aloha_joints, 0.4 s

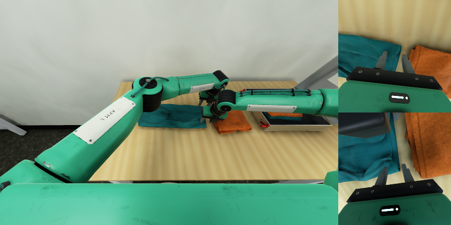R joints 95 53 -113 122 72 -63 80, 511 -216 47, 20 11 -97, -10 -99 -13, 42. L joints 85 -23 -101 41 -94 83 59, 634 -224 47, 11 10 -99, -9 -99 -11, 42. Torso joints 592. Base. Head 0 50. Camera 132 -3 578, 64 0 -77, 0 -100 0
[1.482, -0.401, -1.767, 0.712, -1.646, 1.446, 1.037, 0.39, 1.651, 0.929, -1.964, 2.134, 1.256, -1.101, 1.392, 0.38, 0.592, 0.000, 0.000, 0.000, 0.002, 0.874]

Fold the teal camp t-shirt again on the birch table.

[1.424, -0.401, -1.746, 0.698, -1.731, 1.416, 1.032, 0.39, 1.597, 0.909, -1.976, 2.119, 1.183, -1.072, 1.440, 0.38, 0.593, 0.000, 0.000, 0.000, 0.001, 0.874]
